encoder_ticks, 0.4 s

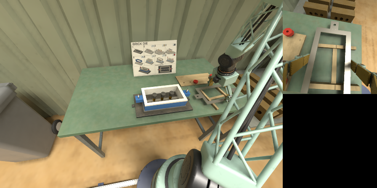R joints 41 33 125 -60 17 105, 497 -510 28, 1 -33 -94, -100 -2 0, 165. Torso joints 70. Base. Head -11 48. Camera 58 194 648, 66 -13 -74, -19 -98 0
2509,2425,3469,1369,2239,3247,165,70,0,0,2048,1922,2594

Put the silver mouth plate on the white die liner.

2494,2345,3456,1582,2305,3042,154,70,0,0,2048,1921,2594
